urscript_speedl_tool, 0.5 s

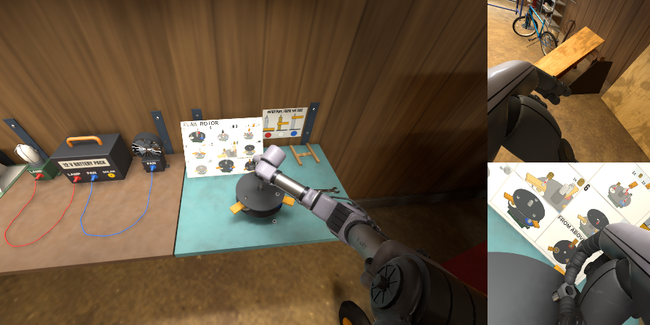R 68 718 649, 0 100 0, -27 0 96, 5, tips 15 31 109, 22 57 109, 5 45 63, -12 43 56, -28 40 51. L -563 333 -273, -82 57 3, 3 0 100, 96, tips 15 12 123, 26 -105 124, 5 -106 125, -16 -106 122, -40 -102 103. Base. Head -58 45. Camera 854, 0 71 71, 100 0 0

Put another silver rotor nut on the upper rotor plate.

speedl(in_tool([0.000, 0.000, 0.011, 0.00, 0.00, 0.00]), a=5) # right
rq_move(255) # right
set_thumb([0.000, 0.000, 0.000]) # right
set_index([0.000, 0.000, 0.000]) # right
set_middle([0.000, 0.000, 0.000]) # right
set_ring([0.000, 0.000, 0.000]) # right
set_little([0.000, 0.000, 0.000]) # right
speedl(in_tool([0.000, 0.000, 0.000, 0.00, 0.00, 0.00]), a=5) # left
rq_move(0) # left
set_thumb([0.000, 0.000, 0.000]) # left
set_index([0.000, 0.000, 0.000]) # left
set_middle([0.000, 0.000, 0.000]) # left
set_ring([0.000, 0.000, 0.000]) # left
set_little([0.000, 0.000, 0.000]) # left
set_base([0.000, 0.000, 0.000])
set_head([0.00, 0.00])
